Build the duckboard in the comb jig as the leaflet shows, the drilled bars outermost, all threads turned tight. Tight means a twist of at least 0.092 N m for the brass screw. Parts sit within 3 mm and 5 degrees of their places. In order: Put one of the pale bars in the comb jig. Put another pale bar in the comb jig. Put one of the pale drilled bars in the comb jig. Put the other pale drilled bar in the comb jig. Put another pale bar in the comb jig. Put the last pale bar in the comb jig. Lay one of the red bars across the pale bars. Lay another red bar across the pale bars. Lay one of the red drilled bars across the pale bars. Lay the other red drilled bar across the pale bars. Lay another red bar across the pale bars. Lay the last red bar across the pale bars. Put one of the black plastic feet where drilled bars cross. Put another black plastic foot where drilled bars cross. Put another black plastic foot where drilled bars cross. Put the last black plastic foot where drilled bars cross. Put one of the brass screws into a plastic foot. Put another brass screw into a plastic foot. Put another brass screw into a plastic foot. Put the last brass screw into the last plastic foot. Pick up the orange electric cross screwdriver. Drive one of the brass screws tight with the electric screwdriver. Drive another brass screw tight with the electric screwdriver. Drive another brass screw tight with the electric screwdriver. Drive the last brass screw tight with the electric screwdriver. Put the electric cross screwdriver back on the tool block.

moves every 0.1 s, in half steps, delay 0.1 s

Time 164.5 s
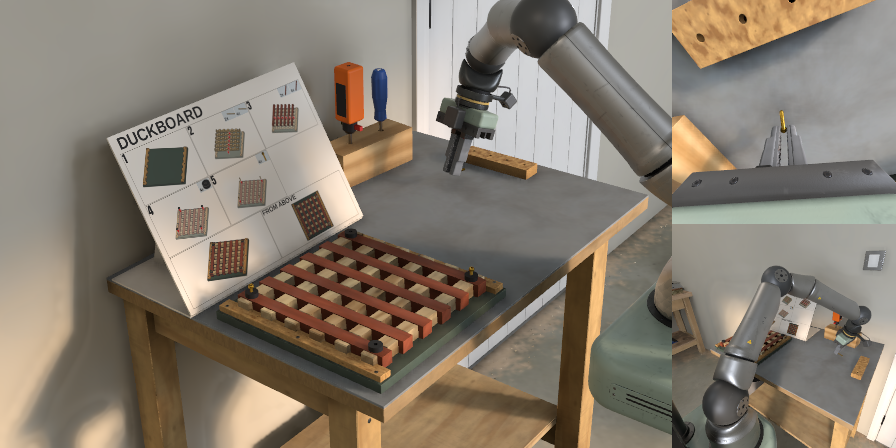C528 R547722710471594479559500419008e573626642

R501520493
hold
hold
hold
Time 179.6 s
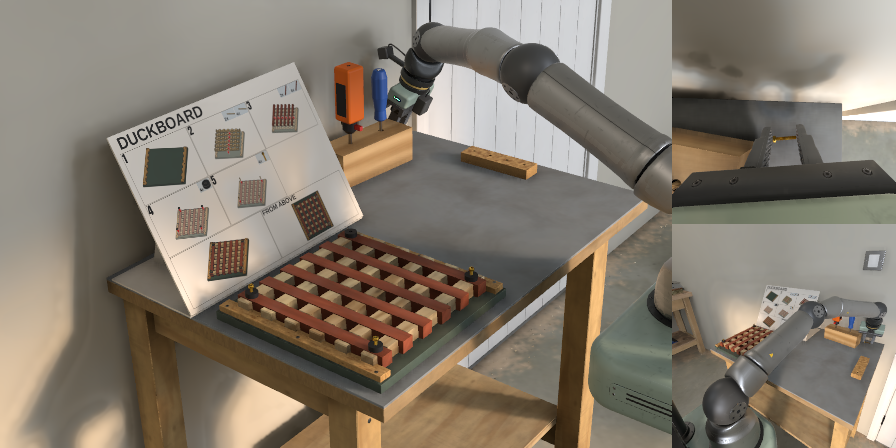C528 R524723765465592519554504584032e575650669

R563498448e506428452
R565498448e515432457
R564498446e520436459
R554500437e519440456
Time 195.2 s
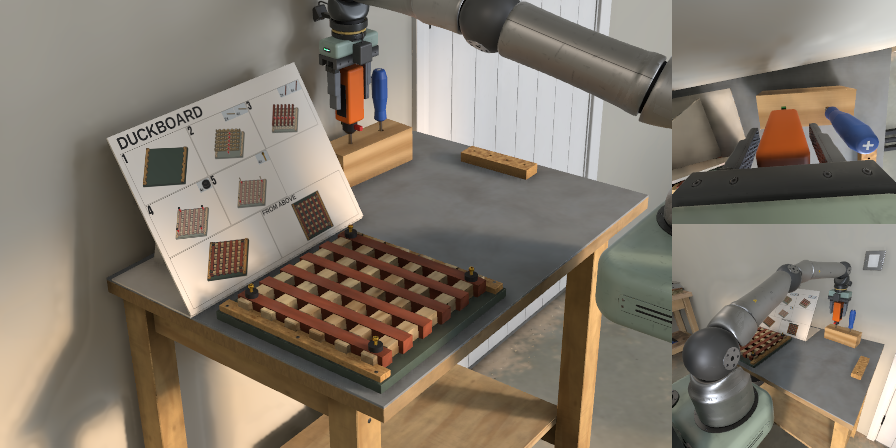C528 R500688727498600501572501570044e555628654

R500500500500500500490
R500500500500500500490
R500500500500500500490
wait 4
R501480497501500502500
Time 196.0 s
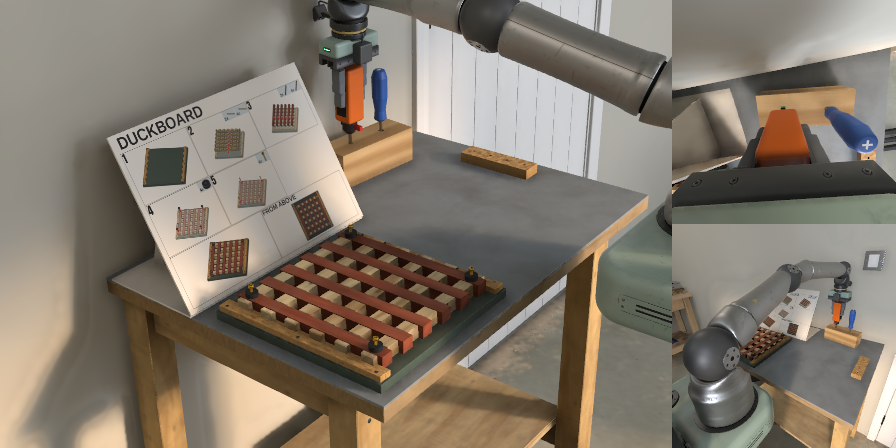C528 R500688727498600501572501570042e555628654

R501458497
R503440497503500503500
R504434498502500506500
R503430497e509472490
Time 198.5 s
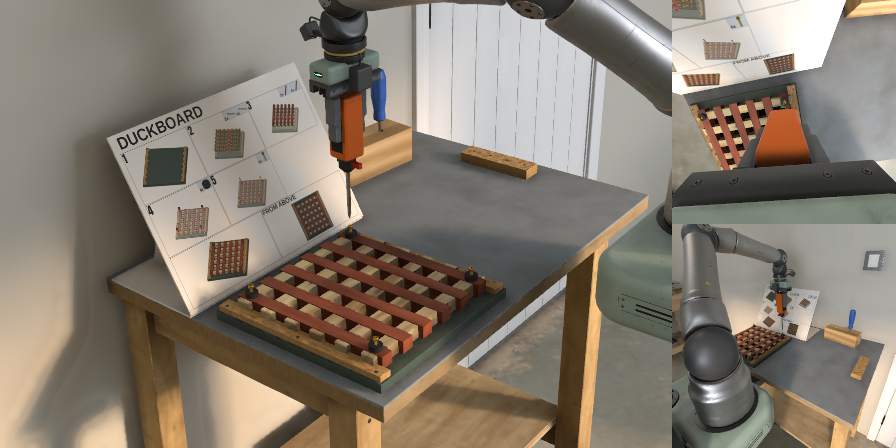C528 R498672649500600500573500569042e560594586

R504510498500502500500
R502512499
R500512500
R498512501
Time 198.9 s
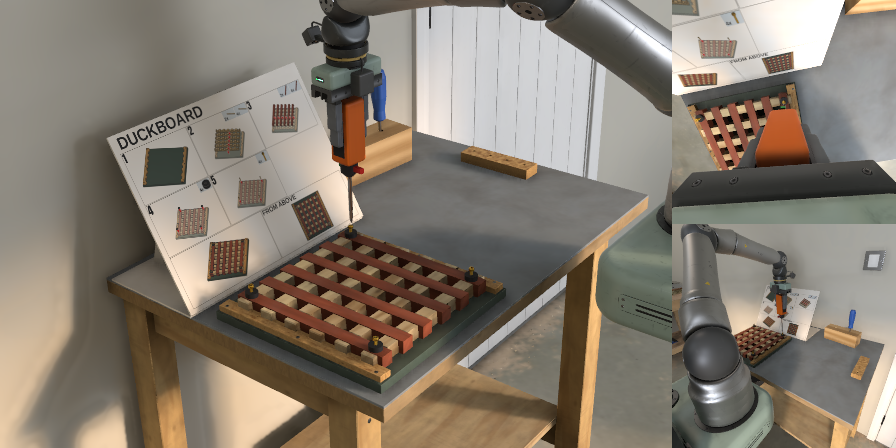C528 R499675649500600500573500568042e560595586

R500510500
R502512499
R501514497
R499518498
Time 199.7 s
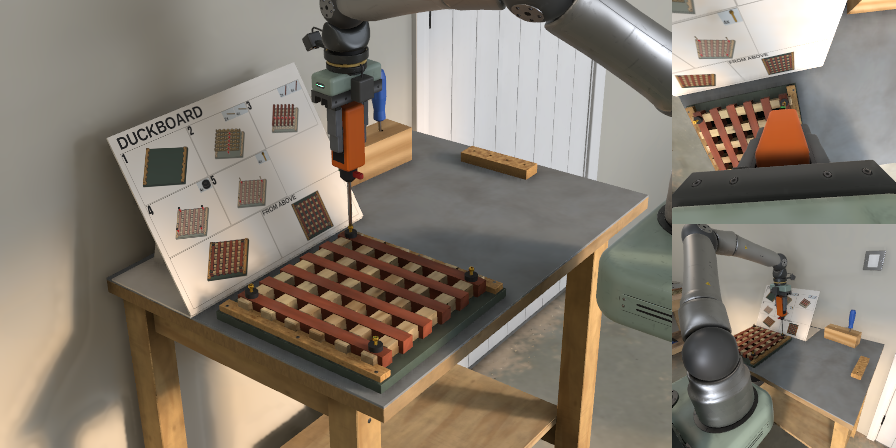C528 R498676649499600500573501568042e559595586

hold
hold
R499522498
hold
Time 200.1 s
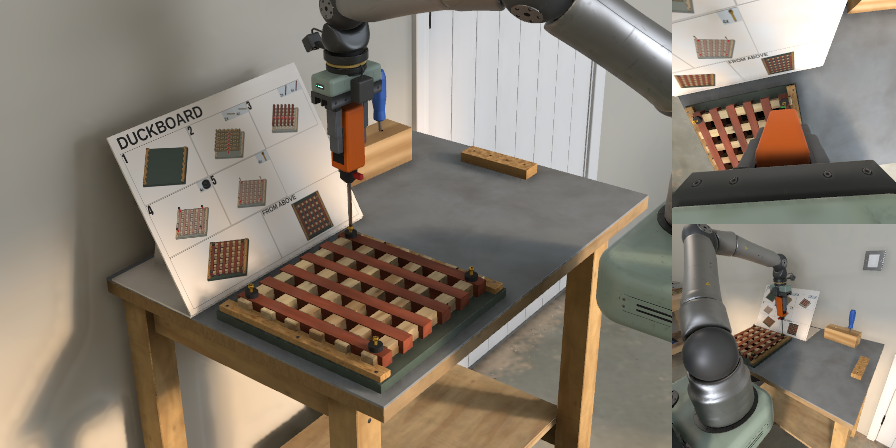C528 R498677649499600500573501568042e559595586

R501522497
hold
R499522498
hold
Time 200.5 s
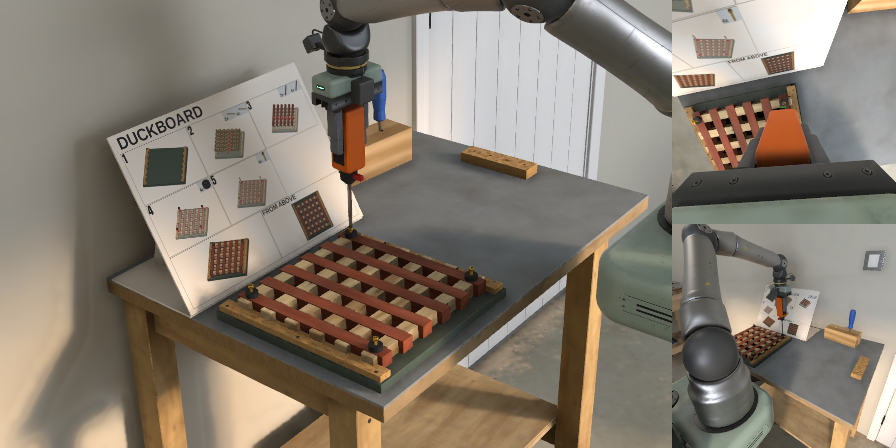C528 R498677649499600500573501568042e559595586

R499522498
hold
R500522500
hold
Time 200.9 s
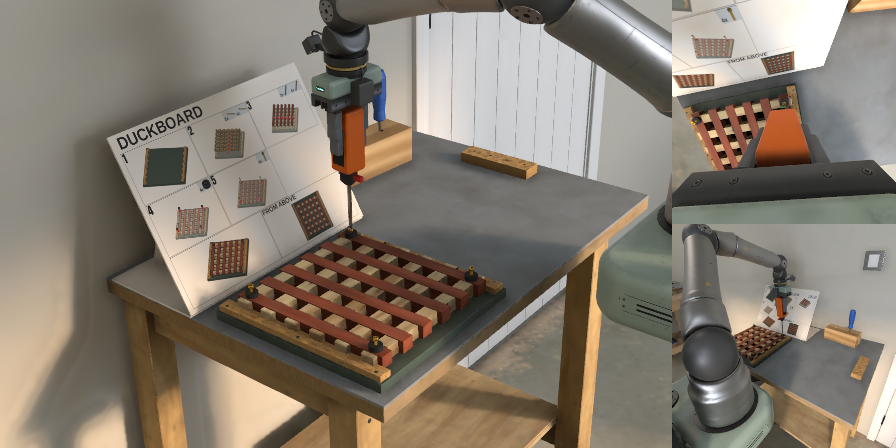C528 R498678649499600500573501568042e559596586

R501522497
hold
R499522498
hold
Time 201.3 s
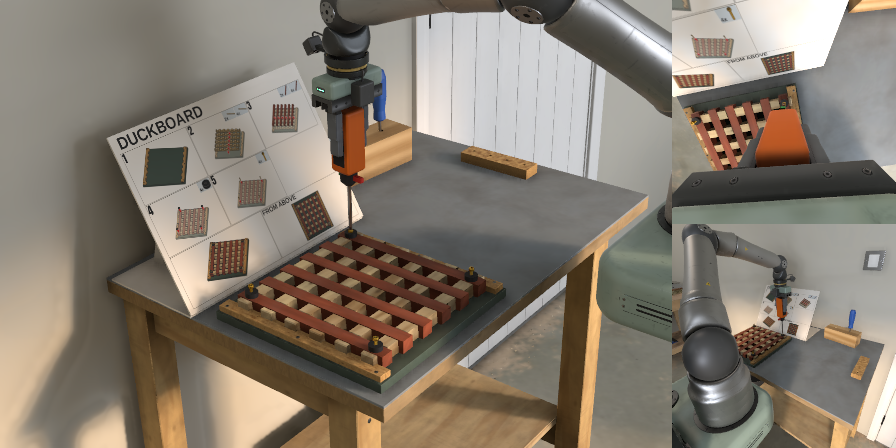C528 R499678649499600500572501569042e559595586

hold
hold
R500524500
hold
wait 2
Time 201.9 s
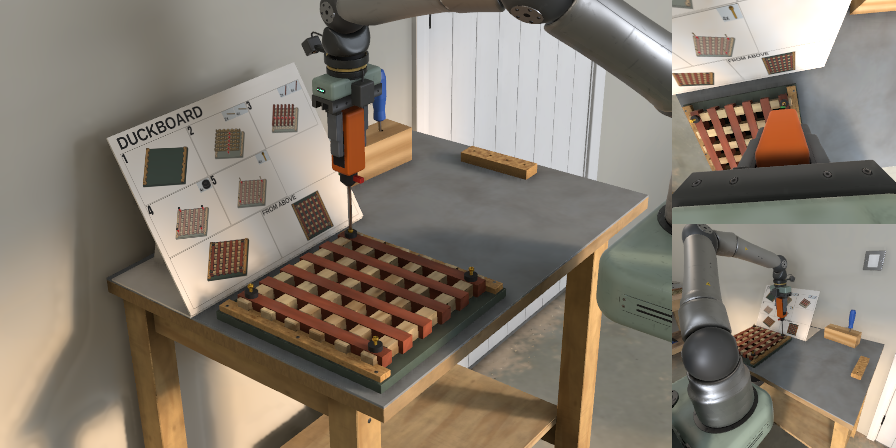C528 R498678649499600500572501569042e559596586

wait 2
R499510498500494500500
R499498498500488500500
R499486498500490500500
R502476499
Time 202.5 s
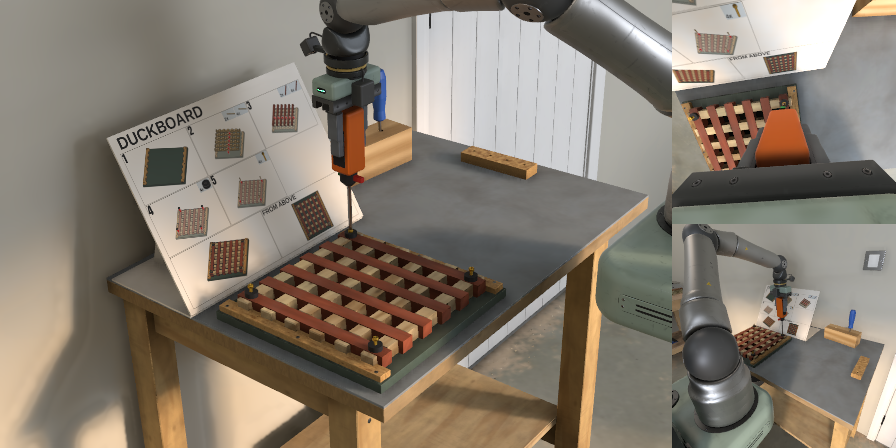C528 R498678649500600500568500573042e560594587

R503472501
R497472499
R489472489
R479474474
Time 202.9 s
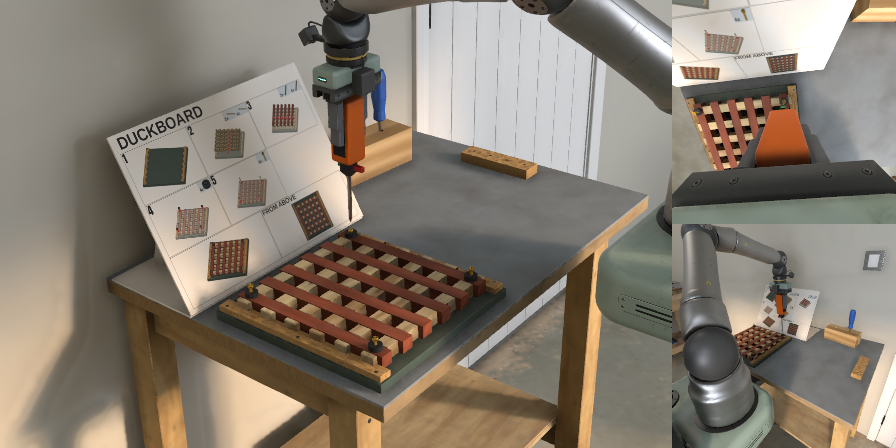C528 R498672648499600500568501574042e562592587

R457484448499502498500e492520480
R434494423499504498500e482534473
R422500411502506499500e479538474
R421498407501506502500e478538479
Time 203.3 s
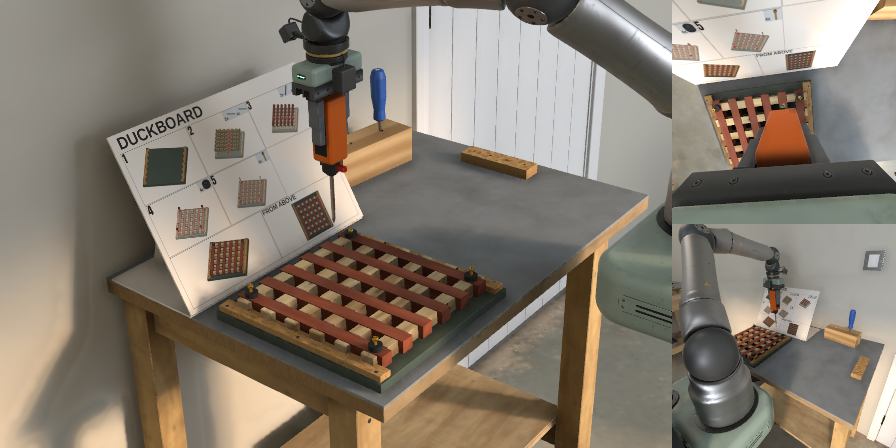C528 R485669633501600500570499572042e558598582

R420498405499506503500e474542485
R418500406498504501500
R422500409500504500500
R430500418500504500500
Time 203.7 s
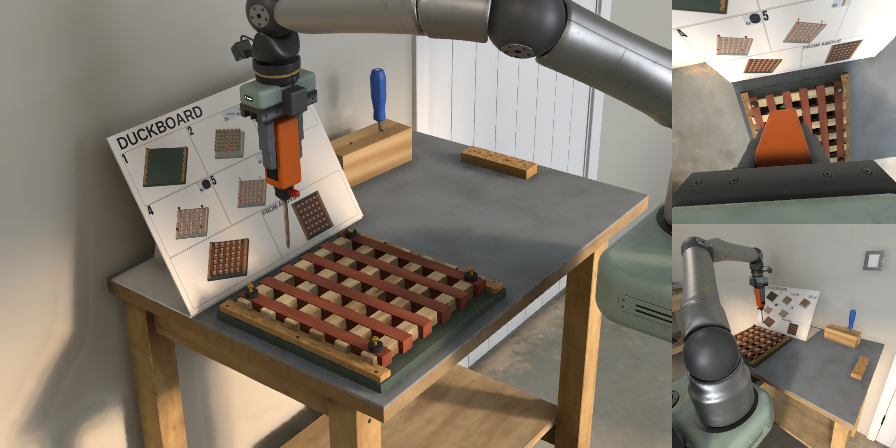C528 R467669612501600500572499569042e552609581

R450508441
R472516468
R488512487
R497502497
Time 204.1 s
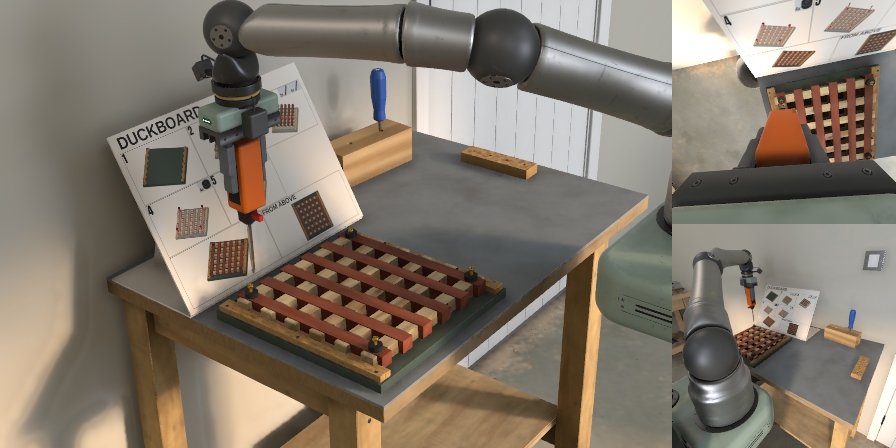C528 R460672603501600500573500569042e548616583

hold
hold
hold
R501504502
R501510502
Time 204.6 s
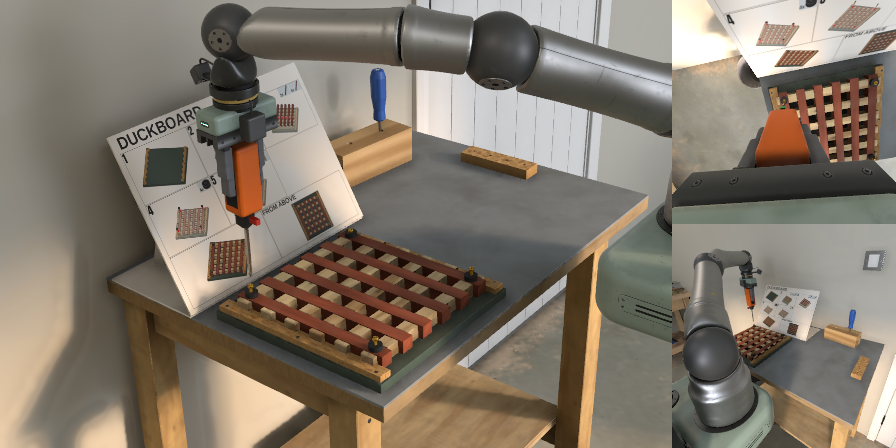C528 R460672603500600500573500569042e548616583

R501512502498502501500
R500512500
R500510500
R500512500
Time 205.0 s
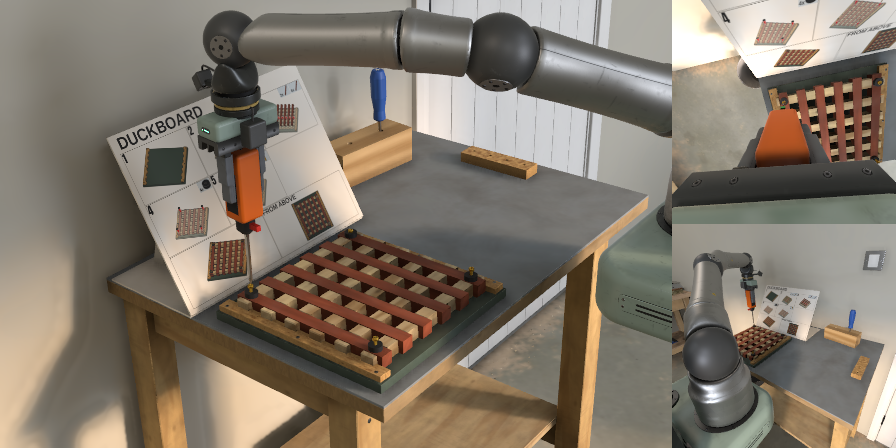C528 R459675603500600499573501568042e548617583

R500512500
R502512499
R500518500
R500522500
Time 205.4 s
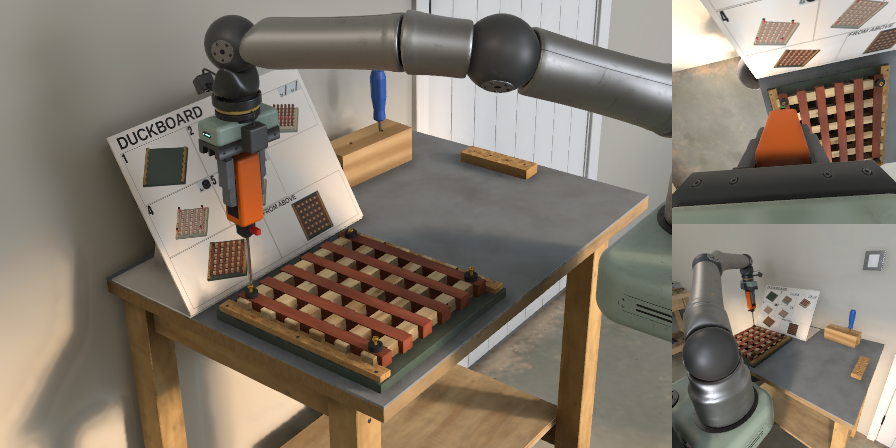C528 R460676603499600500573501568042e548617582

R499524498
hold
R500524500
R500526500499500498500
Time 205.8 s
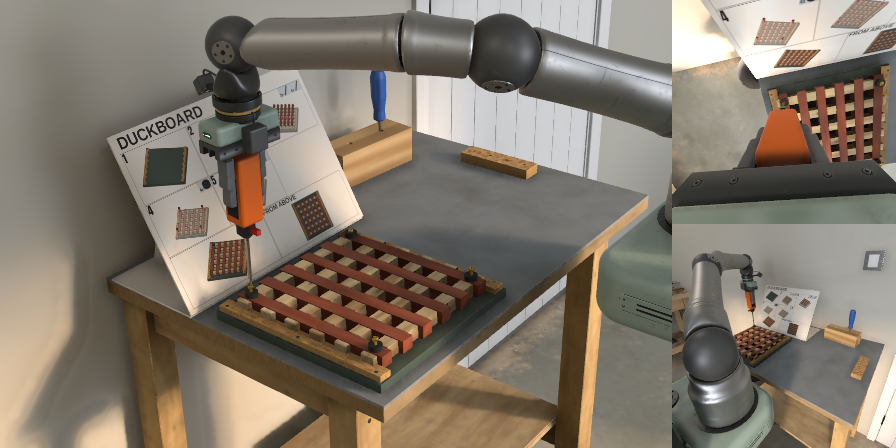C528 R460676603499600500573501568042e548617582

hold
hold
hold
hold
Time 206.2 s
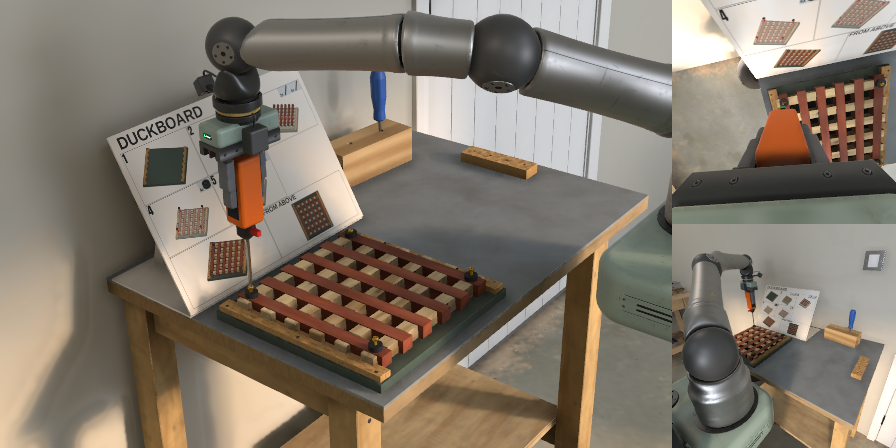C528 R460677603499600500573501568042e548617582

R500524500
hold
R500524500
hold
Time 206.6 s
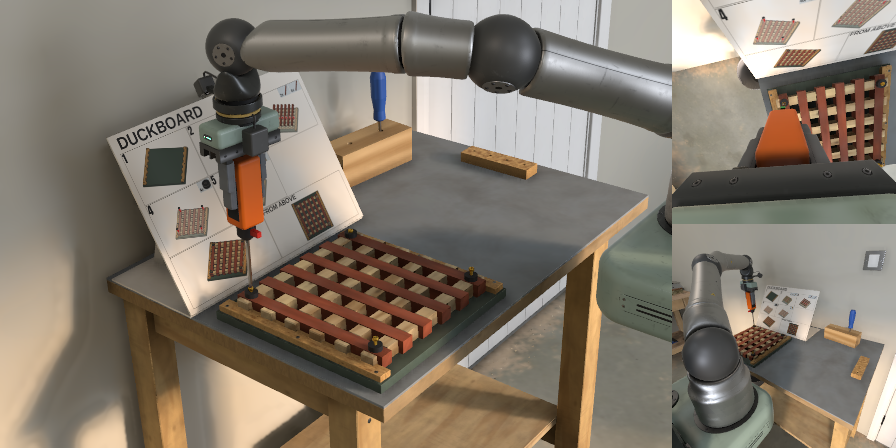C528 R460677603499600500573501568042e548617582

R500524500
hold
R499524498
R500524500
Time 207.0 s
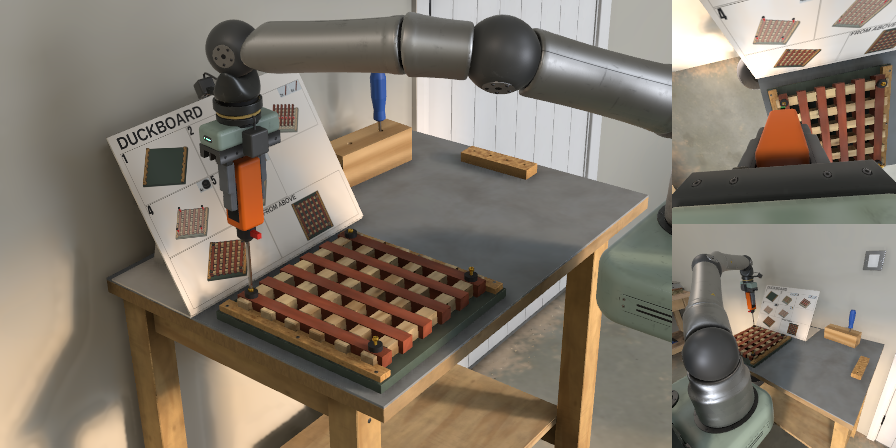C528 R460678603499600500573501568042e548617582

R500524500
R500524500
hold
R500524500
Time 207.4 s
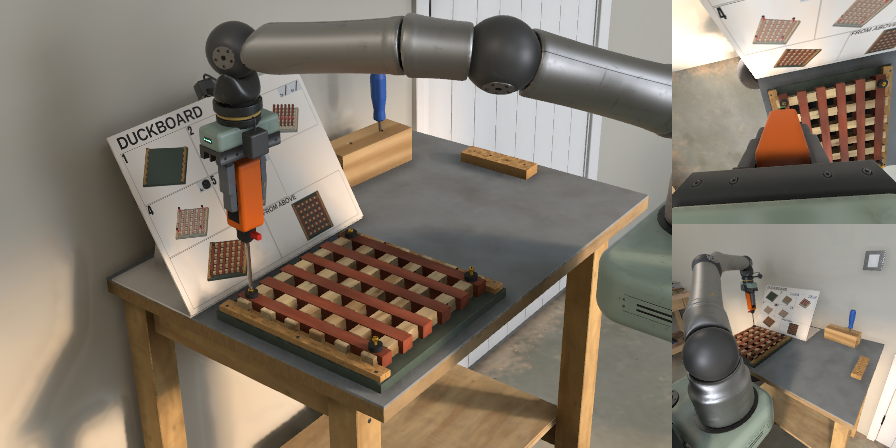C528 R460678603499600500573501568042e548617582

R500524500
hold
R500526500
hold
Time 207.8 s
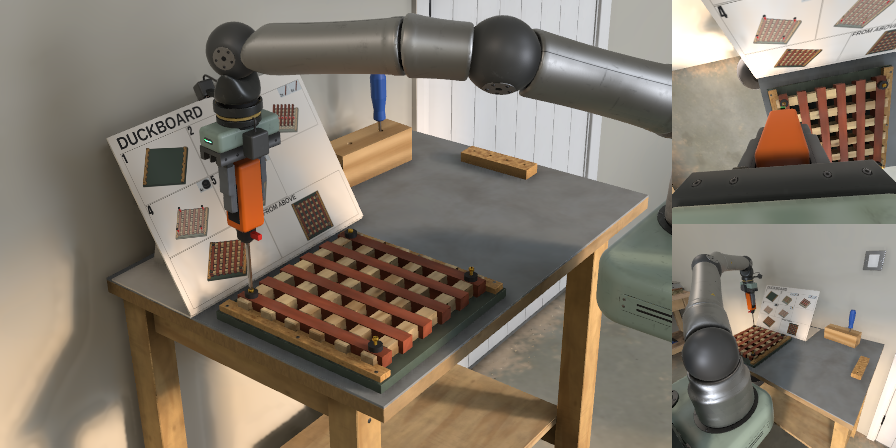C528 R460678603499600500572501569042e548617582

hold
R498528501
hold
hold
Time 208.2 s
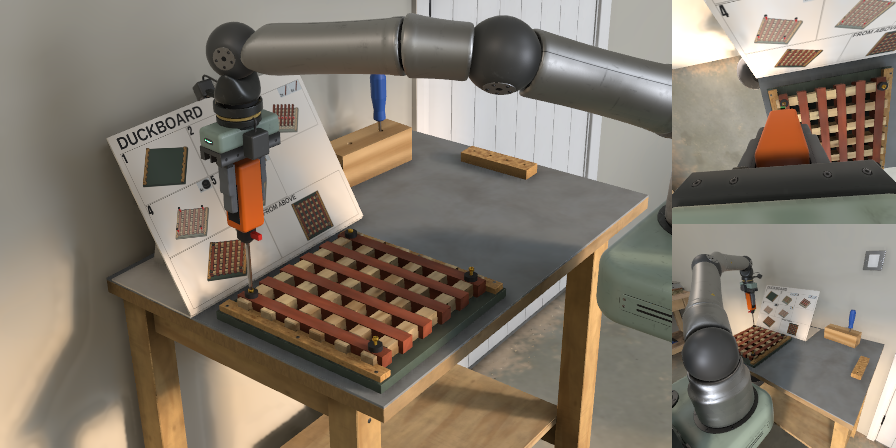C528 R460678603499600500572501570042e548617582

R500514500499496498500
R500502500499488498500
R500492500
R500480500500496500500
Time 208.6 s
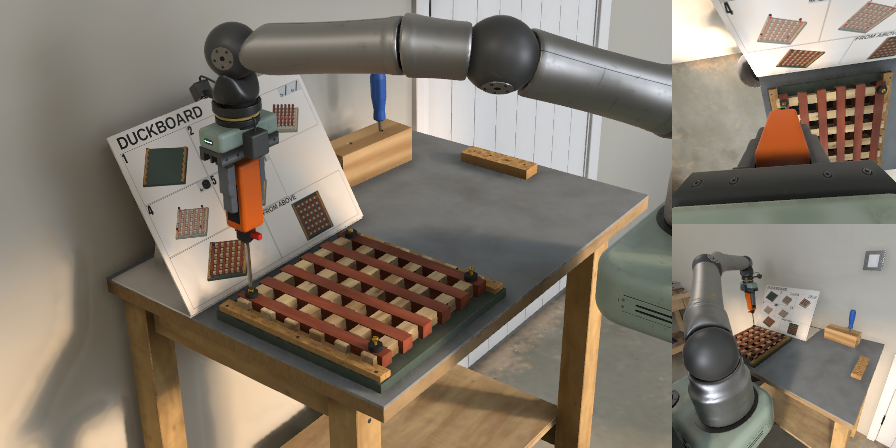C528 R459677603500600500568500573042e548617582

R502472499
R502472499500500500500
R510472494
R527474481
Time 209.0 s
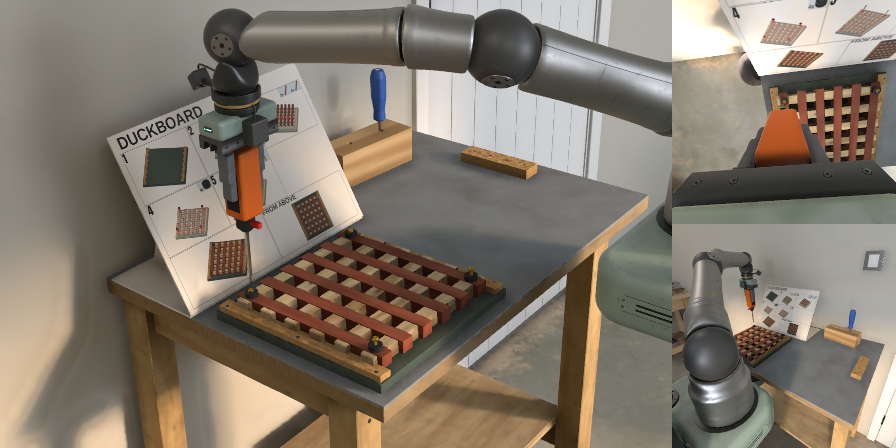C528 R460672603500600500568500574042e549614582

R553482455500502500500
R576492432500504500500e566442413
R589496422500506500500e580442409
R595498420502506499500e586444420
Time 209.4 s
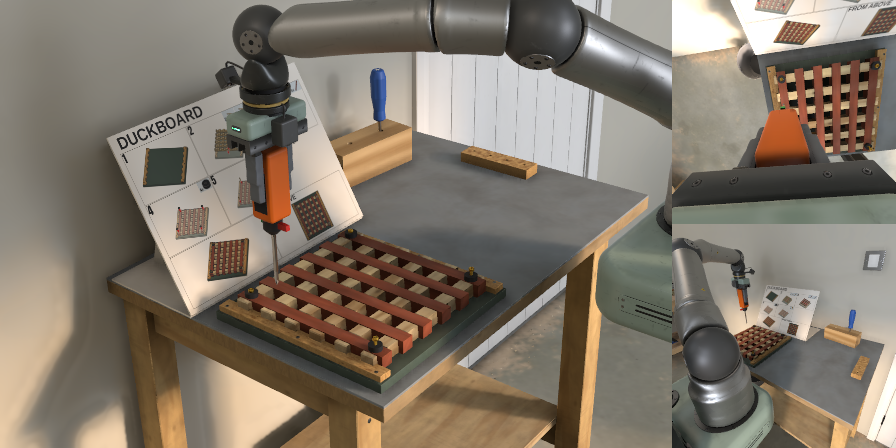C528 R475670589499600499570501572042e563602566

R598498421501506497500e589448431
R597496419e591454441
R591496422500504500500e588460451
R583500429500504500500e581466460
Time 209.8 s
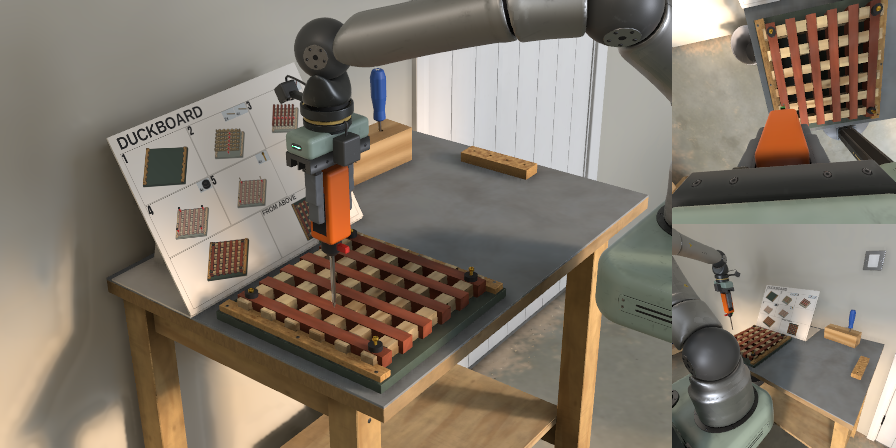C528 R496670572499600499572501569042e583591553

R559508450
R534516471501502497500
R513512488
hold
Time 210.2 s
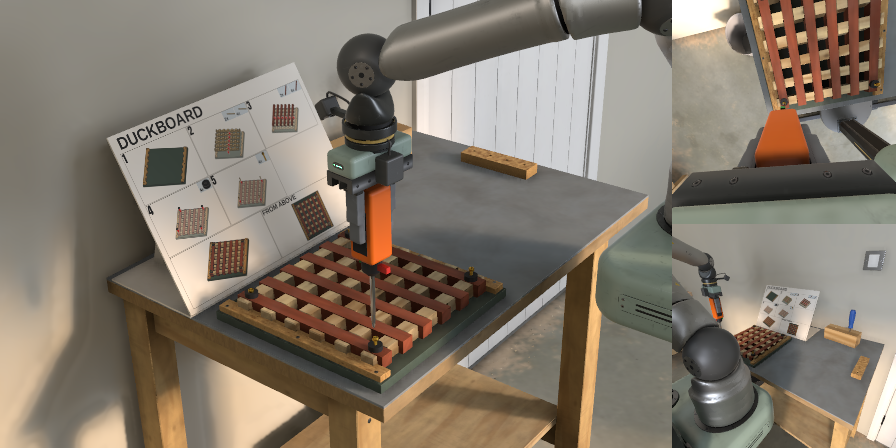C528 R505672564500600500573500568042e591589548

hold
R500498500
hold
R502504499
R502510499
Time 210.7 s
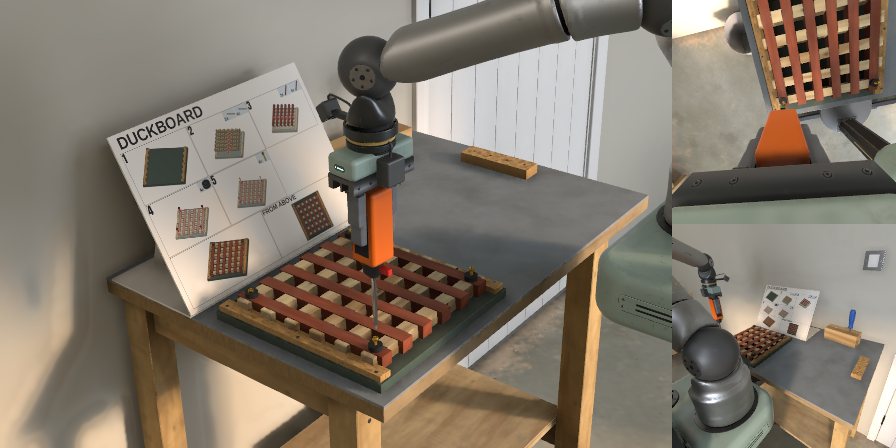C528 R505673565500600500573500568042e591589548

R502512499
R500512500499502503500
R500512500
R500510500500500500500
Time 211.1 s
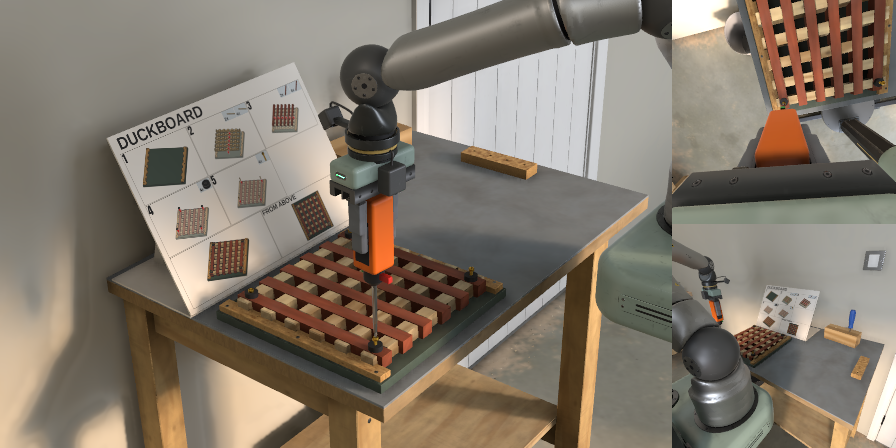C528 R506676564499600499574501568042e590589548

R500512500
R500516500
R502518499
R500520500
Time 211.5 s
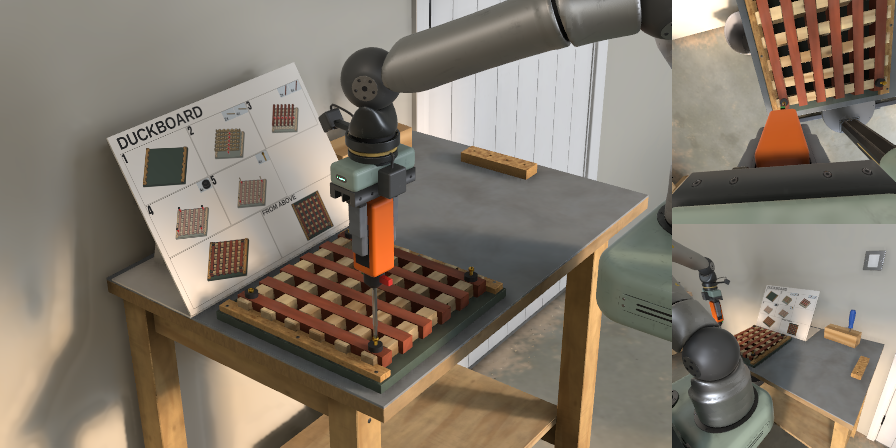C528 R506676565499600499574501568042e590590548

R500522500
hold
hold
hold
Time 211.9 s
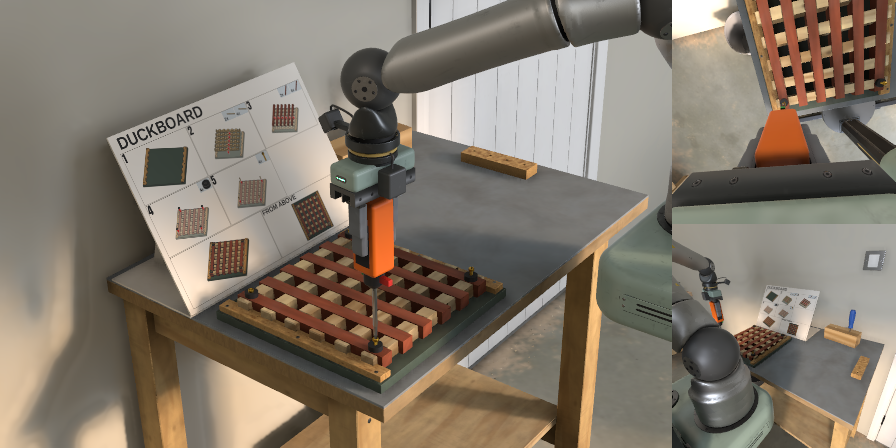C528 R505677565500600499574501568042e590590548

R501522497
hold
hold
R500520500
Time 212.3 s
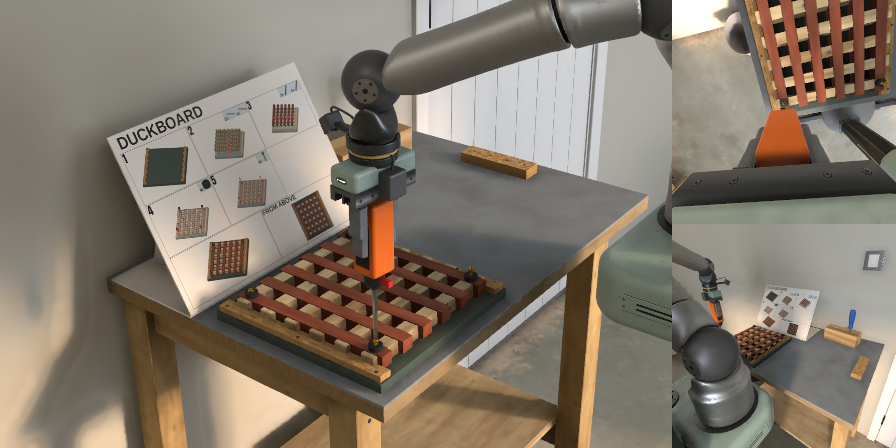C528 R506677564499600500574501568042e590590548

R500520500
R500522500
hold
hold
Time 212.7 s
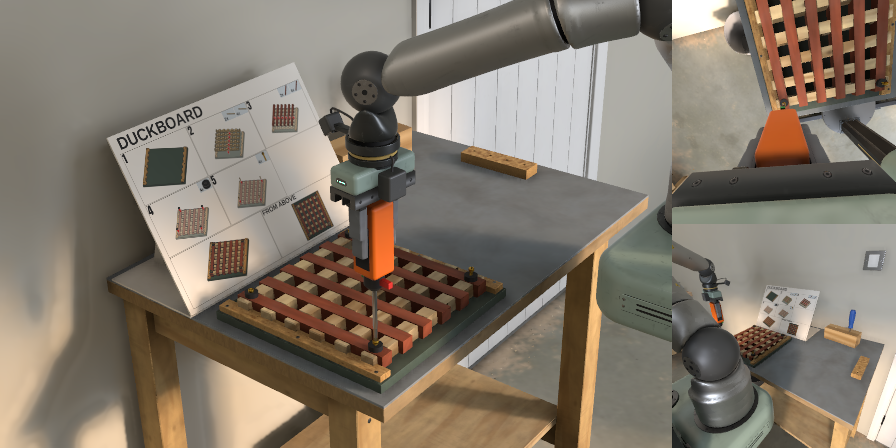C528 R505678565499600499574501568042e590590548

hold
R500520500
R500520500
R500520500
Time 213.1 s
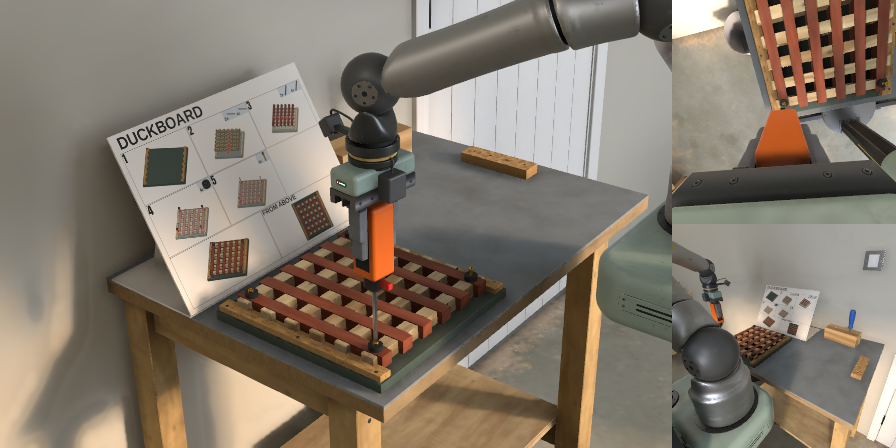C528 R505678565500600499574501568042e589590548

R502520499
R502522499
hold
hold
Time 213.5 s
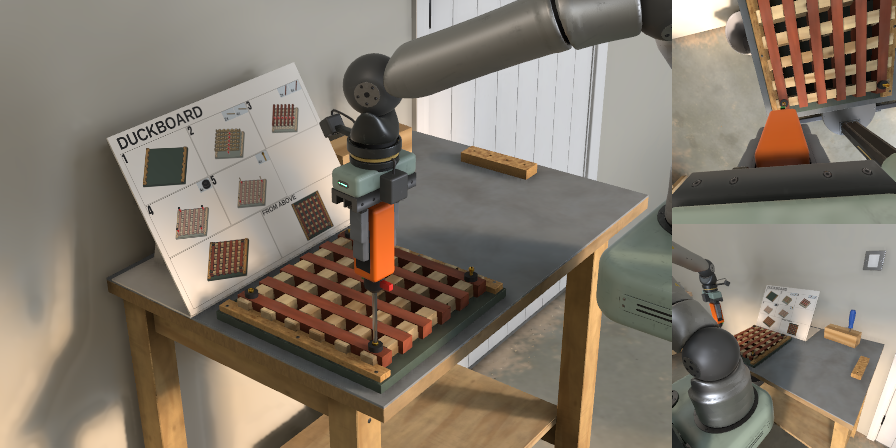C528 R506678564499600500572501570042e590590548

hold
hold
hold
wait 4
R500510500499494498500
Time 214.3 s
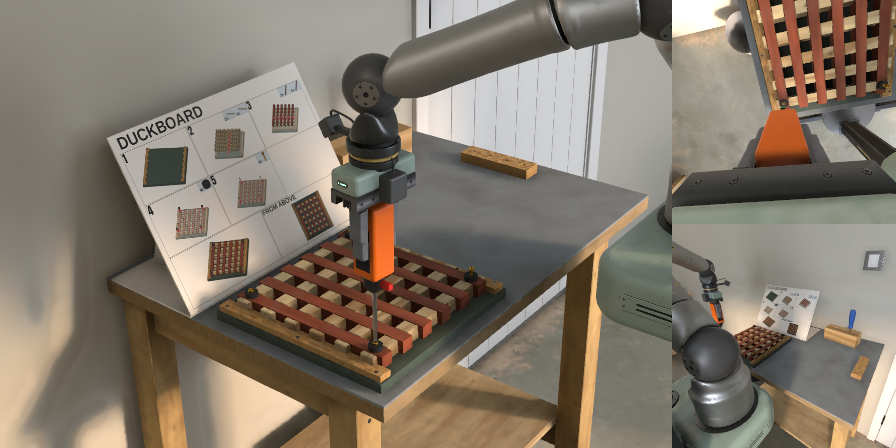C528 R505678565499600499572501569042e590590548

R500500500501488497500
R502488499502490499500
R502476499500496500500
R500472500
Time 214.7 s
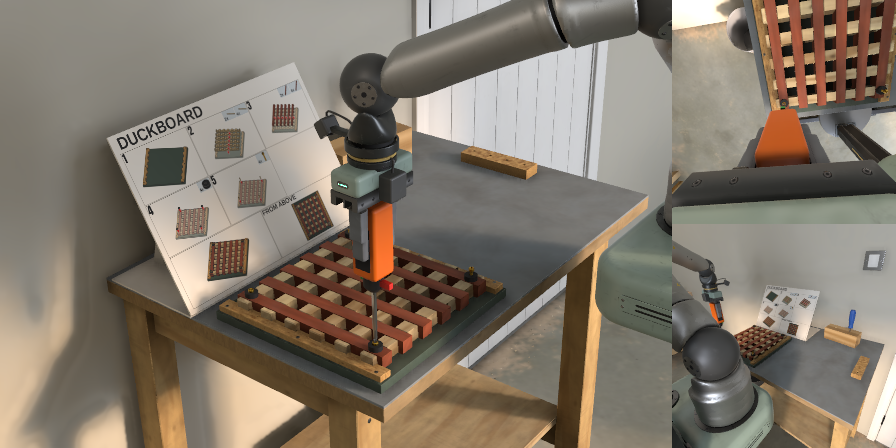C528 R506677564500600500568500573042e590589549

R502474504
R509472511
R521472526
R543484552500502500500e531470518
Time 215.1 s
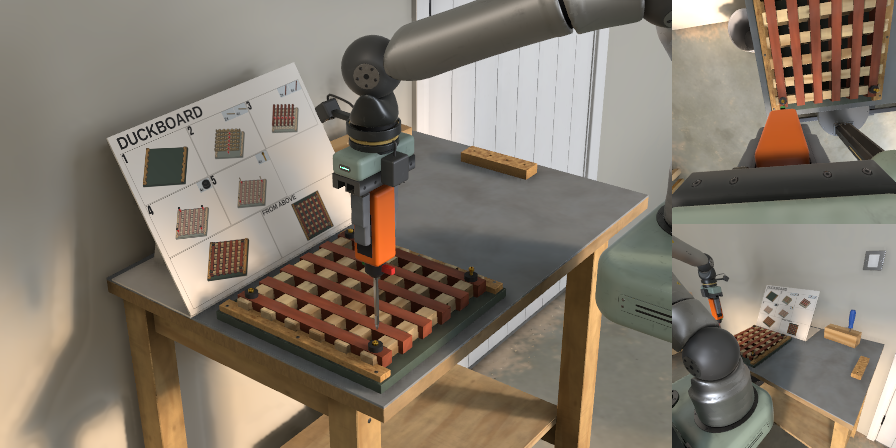C528 R507671566500600500568501573042e593585552

R565494575500504500500e540462525
R576498590500506500500e544454534
R580498595e543454541
R580500595502504499500
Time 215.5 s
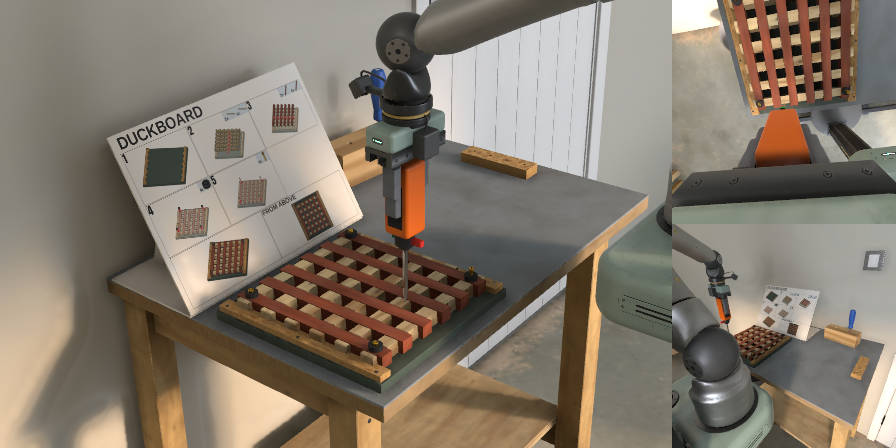C528 R521670583499600499570501571042e602575559

R580498595502506499500
R576498592499506498500
R570500582499504498500e531472544
R550510559502502499500e517486526
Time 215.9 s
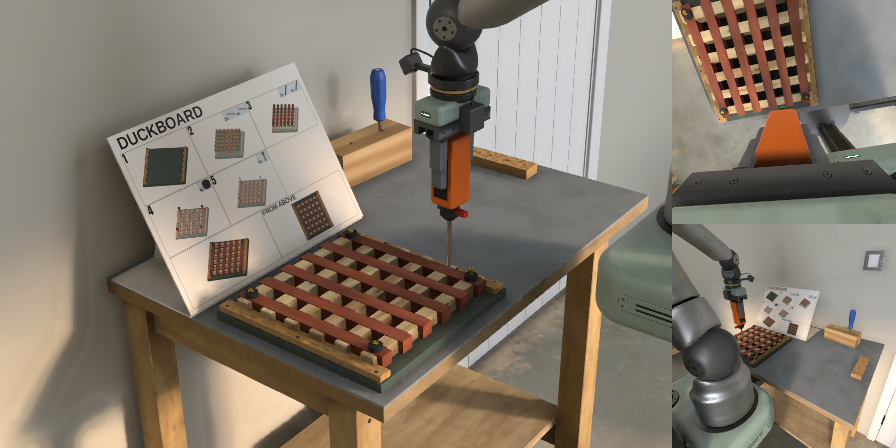C528 R538670604500600499573501568042e611567570

R529516534
R511510515
hold
R500498500
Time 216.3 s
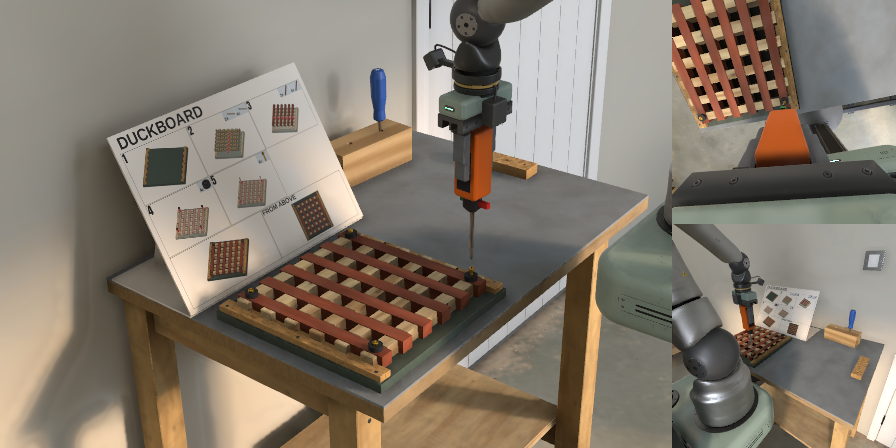C528 R544672610500600500573500568042e611566572

hold
hold
R500504500
R500510500
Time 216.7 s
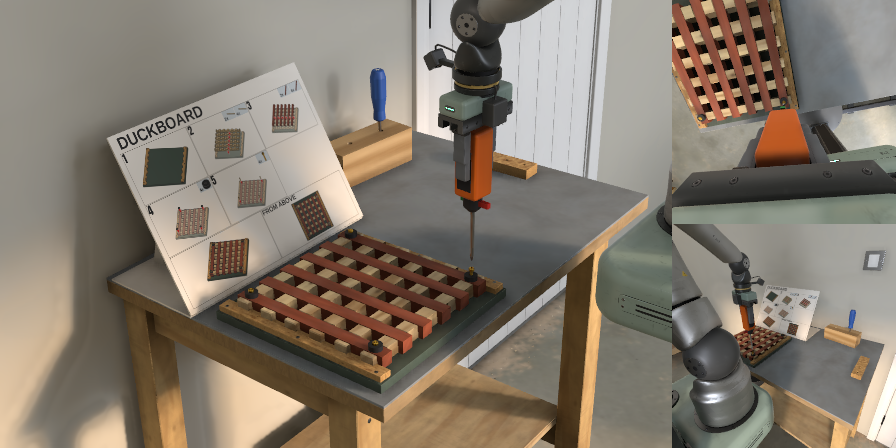C528 R544673610500600500573500568042e611566572

R499512498
R499512498
R500512500
R500512500
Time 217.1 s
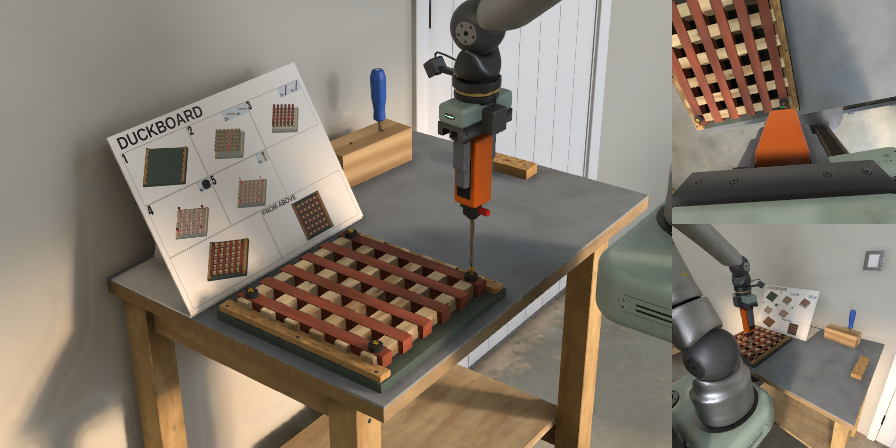C528 R544676610500600500573500568042e609567572

R500512500
R500514500
hold
R501516497
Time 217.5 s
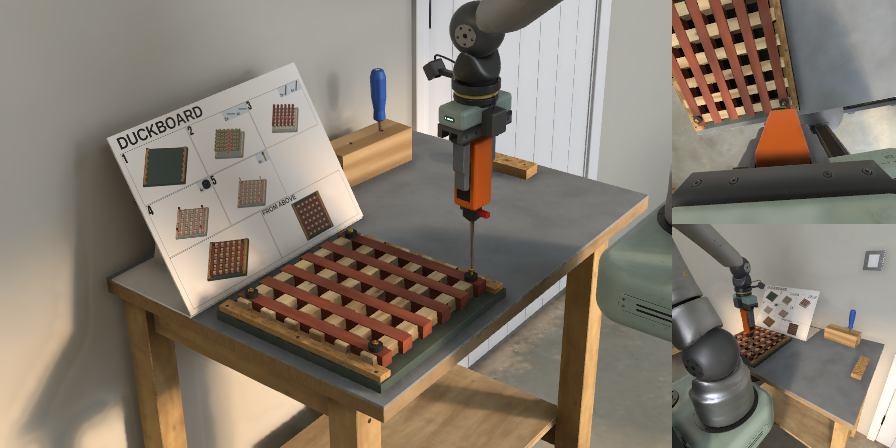C528 R544676610500600499573500568042e608567572

hold
hold
hold
hold
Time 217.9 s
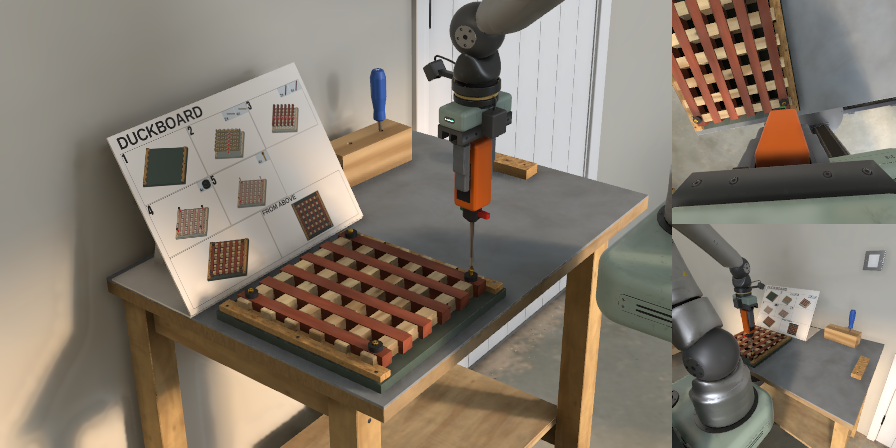C528 R544676610500600500573500568042e608567572

R500514500
R500514500
hold
R502514499
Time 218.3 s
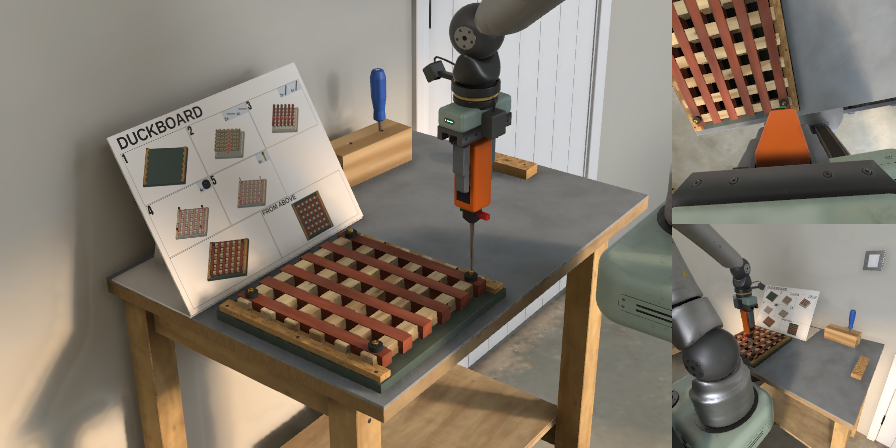C528 R544677610500600500573500568042e608567572

R502514499
hold
R499514498
R500514500
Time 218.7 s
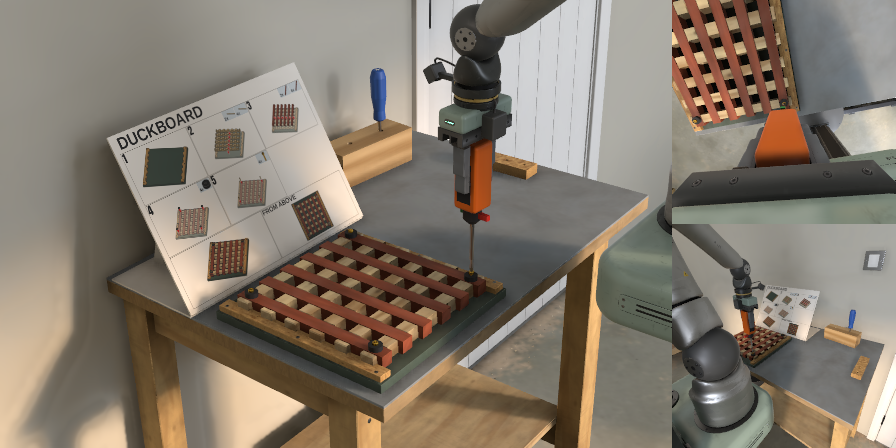C528 R544677610500600500573500568042e607567572

R502514499
R502514499
hold
R500516500
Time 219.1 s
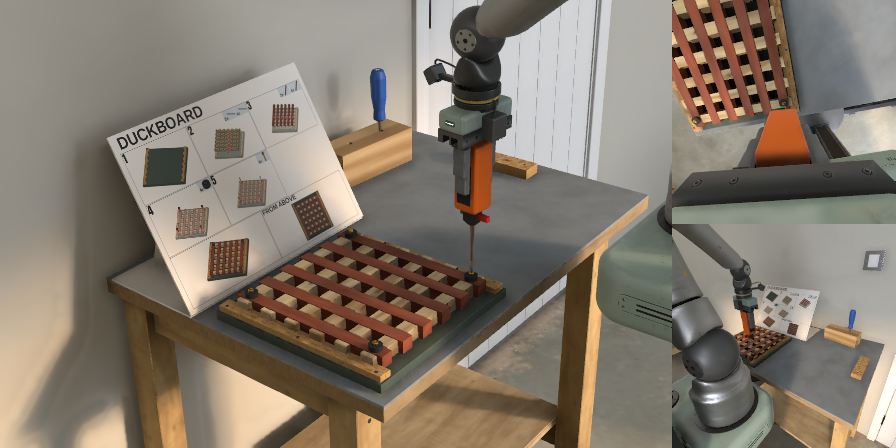C528 R544678610500600500573500568042e607567572

hold
hold
R501514497
hold
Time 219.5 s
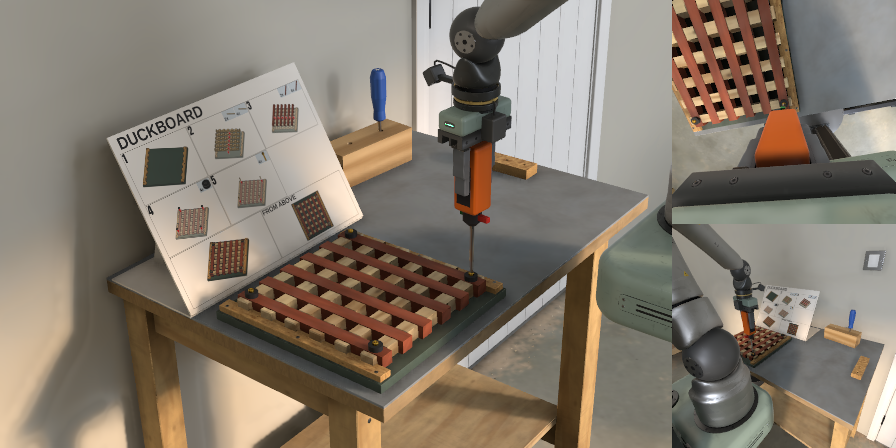C528 R544678610500600500573500569042e607567572

R501516497
hold
hold
hold
